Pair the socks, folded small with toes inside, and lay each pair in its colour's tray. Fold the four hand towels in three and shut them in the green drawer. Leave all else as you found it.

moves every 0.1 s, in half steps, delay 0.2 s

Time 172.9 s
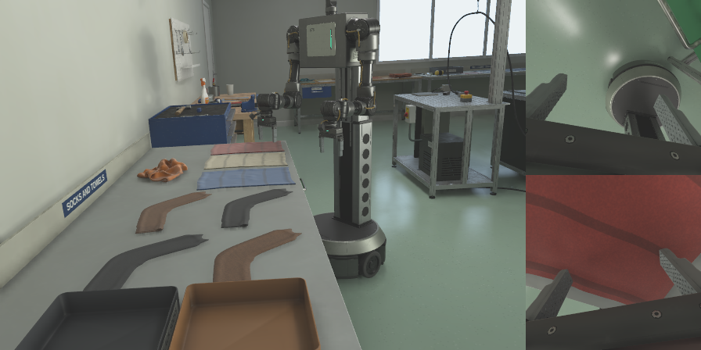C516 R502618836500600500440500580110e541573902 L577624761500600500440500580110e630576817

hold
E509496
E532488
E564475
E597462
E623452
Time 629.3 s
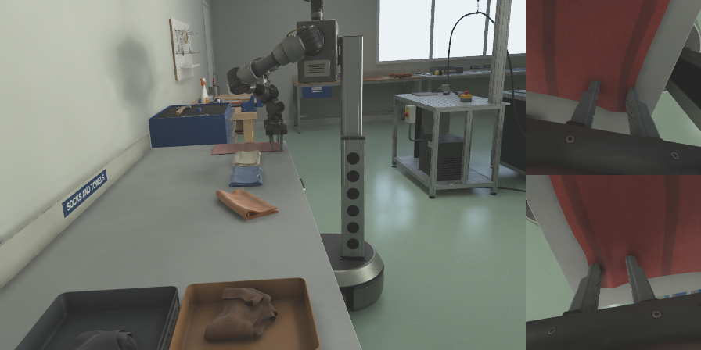C516 R511625855500600500400500499030e497525907 L513625806500600501600500500030e471532769

R486506501500500500490 L487506498500500500490
R486506501500500500491 L484506499500500500490
R488506500500500500494 L485506499500500500495
R490506502500500502495 L490506500500500500495
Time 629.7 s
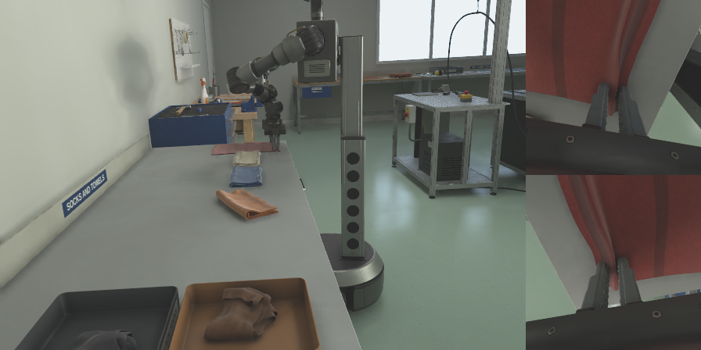C516 R509625855500600500400500499011e497524907 L511625806500600500600500500011e470532769

hold
hold
hold
R496506501500500500490 L496506499500500500490
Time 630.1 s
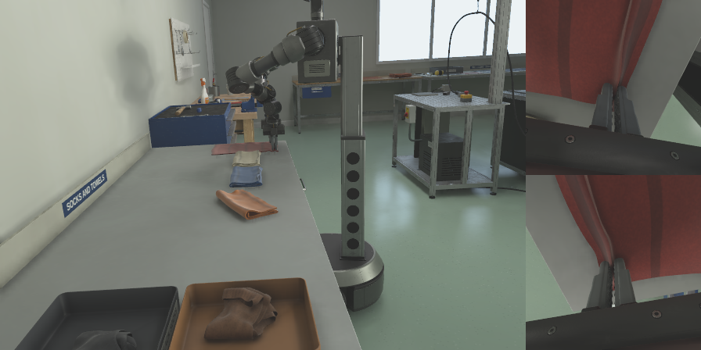C516 R508625855499600500400499499005e497524907 L510625806500600501600500500005e470531768

hold
hold
hold
R492494502500500498500 L490492500
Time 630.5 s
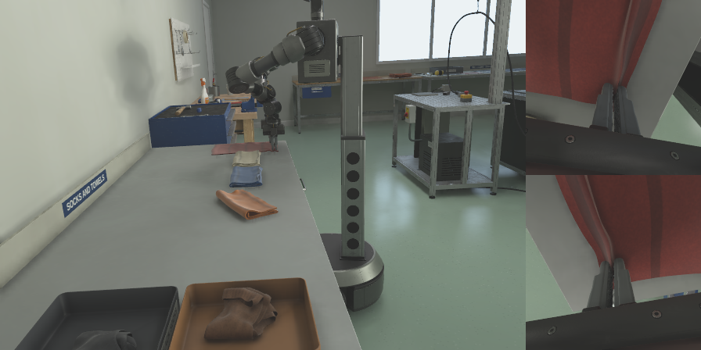C516 R508625855500600500400500499004e497524907 L510625806500600501600500500005e470531767

R484482501 L482478499498498498500
R480474502500500498500 L476470501
R480472500499500496500 L477468498499500496500
R480474500 L477470498
R478476500499500496500 L478474500499500496500
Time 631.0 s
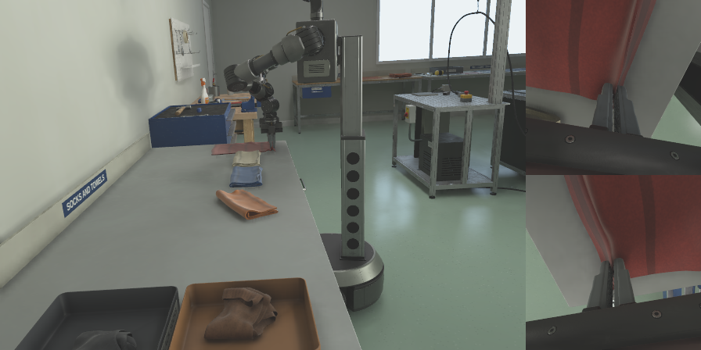C516 R505622856501600500400501499004e496521908 L507622807501600500600499501005e468528767

R478478500501500494500 L475476499499498496500
R473480499500500492500 L471478499499498494500
R471480497500500492500 L469478500500500492500
R471480499500500492500 L467480500500500492500
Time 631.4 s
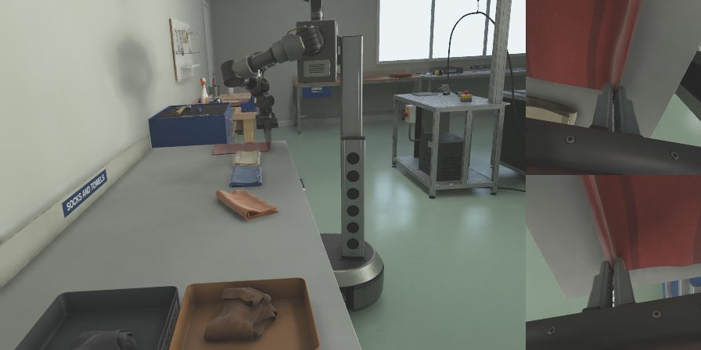C516 R502618856503600499400503499004e494516908 L503617806503600500600497501005e465523764

R471482499501500494500 L467482500500500492500
R469486500500500492500 L465484499500500492500
R469490500500500492500 L467488498500500492500
R467492500500500492500 L467492500500500492500
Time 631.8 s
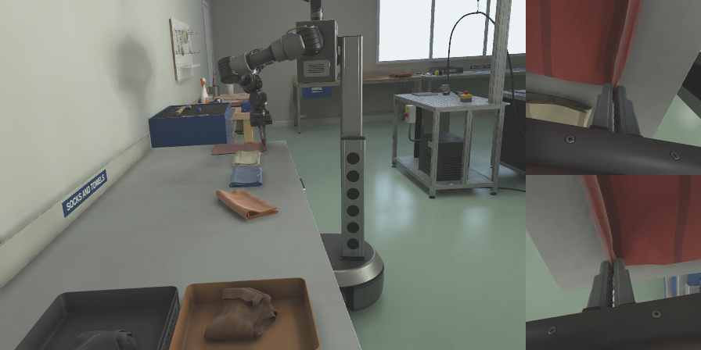C516 R495613855509600500400509499004e493512907 L496612806509600500600491501005e462519759

R467498498500500492500 L467498498500500492500
R467504498500500490500e490494480 L467504498500500490500e496494489
R469510500500500490500e489498476 L467512500500500490500e496496491
R467514500500500490500 L465516499500500490500
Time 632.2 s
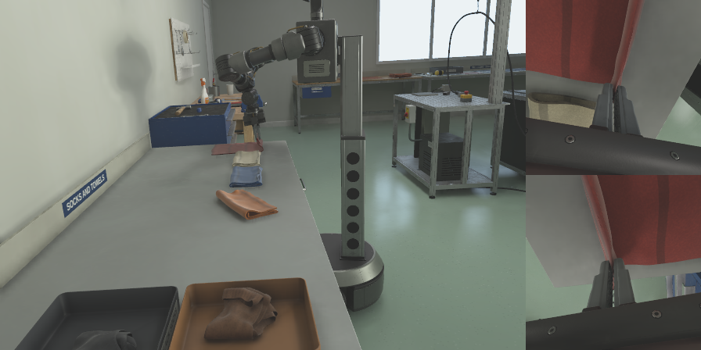C516 R488612855515599500401515499004e491510904 L489610806514599500599486501005e460516754

R469518500500500490500 L469520500500500490500
R471518499500500490500 L471520499500500490500
R473518499500500492500 L473520499500500490500
R475518499501500494500 L475520499500500492500
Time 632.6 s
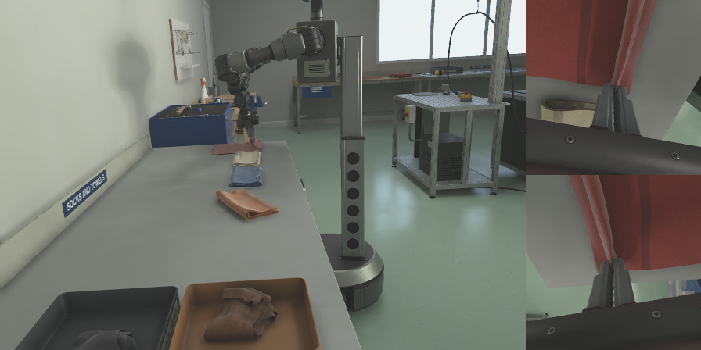C516 R482614855522598500402522499004e489510899 L482613806521598500598479501005e460517753

R478520500501500494500 L478522500501500494500
R480520500499500494500 L480524500501500496500
R480522500499500494500 L482526499499500494500
R484522499501500494500 L484526499499500494500
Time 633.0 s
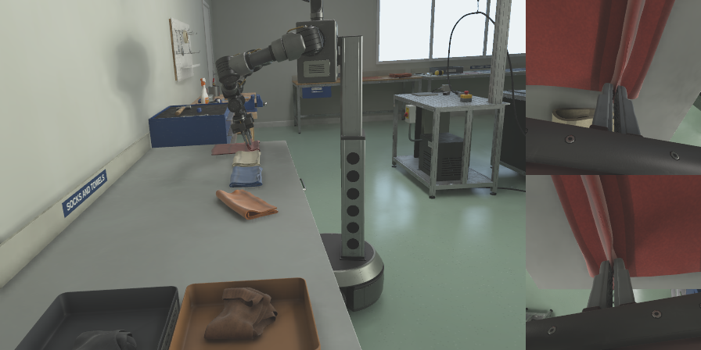C516 R477618855527596500404527499004e487513893 L477617806527596500596473501005e461519754

R490514500 L490516500
R496506501 L496506499
hold
hold
